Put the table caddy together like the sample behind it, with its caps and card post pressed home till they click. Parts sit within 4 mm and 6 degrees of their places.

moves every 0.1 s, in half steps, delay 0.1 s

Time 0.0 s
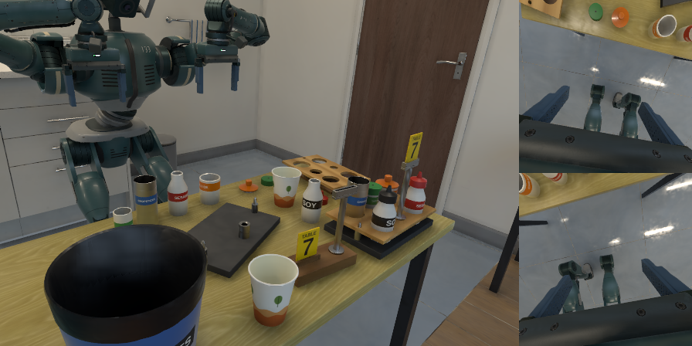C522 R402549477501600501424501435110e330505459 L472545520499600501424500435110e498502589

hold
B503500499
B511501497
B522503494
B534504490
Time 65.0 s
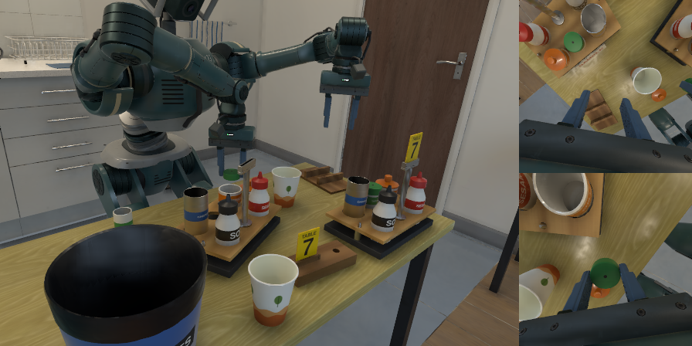C522 R484590466501600501401501513043e442504411 L552554466499600501401499515049e554510539

R423484408e371498452
R423484408e365504466
R423484408e359514477
R420486407499500503500e354526488
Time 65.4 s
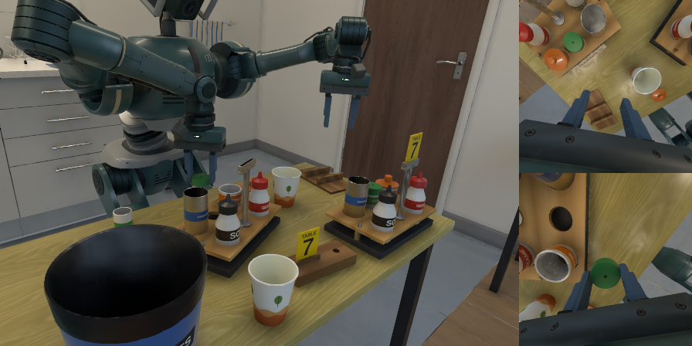C522 R467586446502600501401501513043e413504400 L552554466499600501401499515049e554510539

R421484409
R421484409
R422486410e369564524
R427486417e395566530
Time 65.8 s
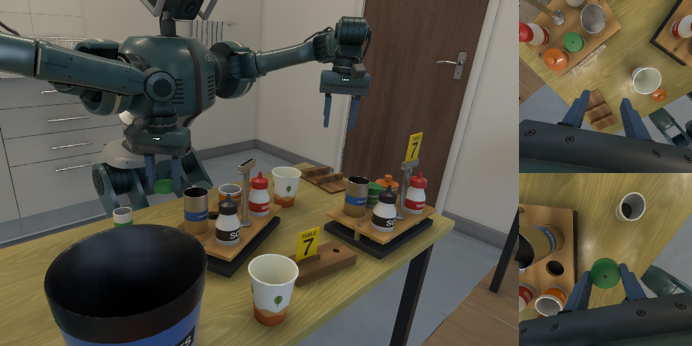C522 R451582427502600501401502513043e381512400 L552554466499600501401499515049e554510539

R440488430
R456492450499500503500
R473494468
R488498482
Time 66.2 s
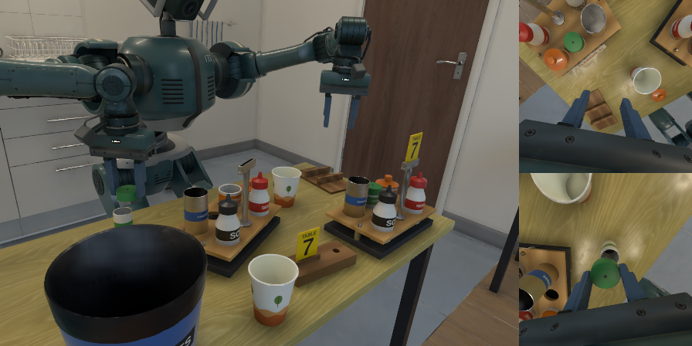C522 R438580412501600501401501513043e362524406 L552554466499600501401499515049e554510539

R496500493
hold
hold
hold
R499504503
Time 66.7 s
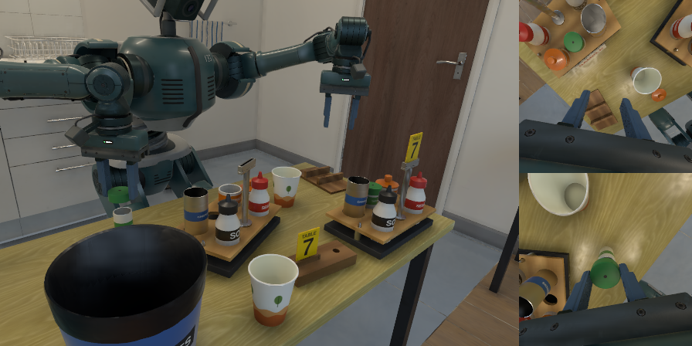C522 R436579410501600501401501513043e361525407 L552554466499600501401499515049e554510539

R499510506
R499520506
R498528504
R498534501
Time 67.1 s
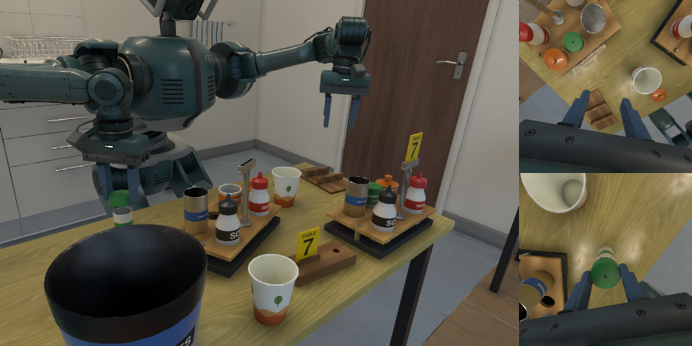C522 R436583411501600501401501513043e361526407 L552554466499600501401499515049e554510539

R500534500
R500530500
R500526500
R500524500
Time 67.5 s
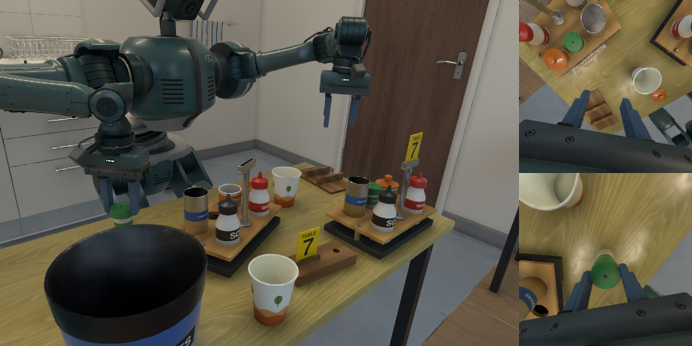C522 R436589411501600501401501513043e361527407 L552554466499600501401499515049e554510539

R500518500
R500520500501502502500
R500520500
hold
